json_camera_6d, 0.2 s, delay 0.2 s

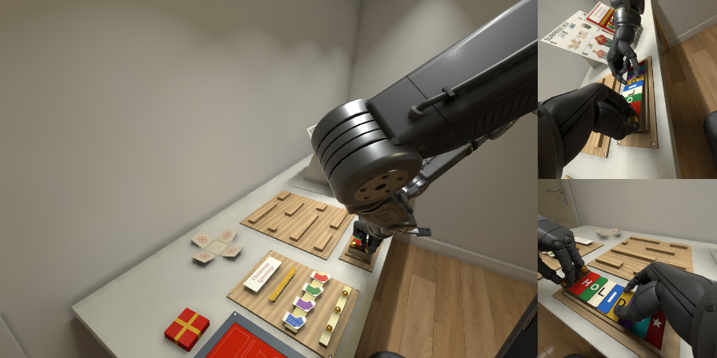R 312 155 781, -30 93 -21, -91 -21 35, 15, tips 14 20 105, 13 59 105, 5 36 62, -8 34 55, -17 33 50. L 270 186 679, -2 89 46, -5 45 -89, 7, tips 15 -27 104, 20 -48 106, 5 -46 105, -8 -34 51, -17 -34 46. Base. Camera 1296, 2 -91 -42
{"right": {"position": [0.312, 0.155, 0.781], "rotation": [-0.285, -0.293, -0.913, -0.912, -0.210, 0.352], "gripper": 0.015, "thumb": [0.014, 0.020, 0.105], "index": [0.013, 0.059, 0.105], "middle": [0.005, 0.036, 0.062], "ring": [-0.008, 0.034, 0.055], "little": [-0.017, 0.033, 0.050]}, "left": {"position": [0.270, 0.186, 0.679], "rotation": [0.998, 0.045, -0.035, -0.052, 0.455, -0.889], "gripper": 0.007, "thumb": [0.015, -0.027, 0.104], "index": [0.020, -0.048, 0.106], "middle": [0.005, -0.046, 0.105], "ring": [-0.008, -0.034, 0.051], "little": [-0.017, -0.034, 0.046]}, "base": [0.000, 0.000, 0.000]}

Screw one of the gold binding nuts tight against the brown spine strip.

{"right": {"position": [0.313, 0.159, 0.783], "rotation": [-0.284, -0.287, -0.915, -0.911, -0.216, 0.350], "gripper": 0.019, "thumb": [0.002, 0.016, 0.104], "index": [0.012, 0.059, 0.105], "middle": [0.005, 0.036, 0.063], "ring": [-0.008, 0.034, 0.056], "little": [-0.017, 0.033, 0.050]}, "left": {"position": [0.269, 0.185, 0.678], "rotation": [0.651, 0.330, -0.684, -0.759, 0.288, -0.584], "gripper": 0.000, "thumb": [0.013, -0.045, 0.097], "index": [0.018, -0.038, 0.101], "middle": [0.004, -0.039, 0.102], "ring": [-0.008, -0.034, 0.049], "little": [-0.018, -0.034, 0.044]}, "base": [0.000, 0.000, 0.000]}
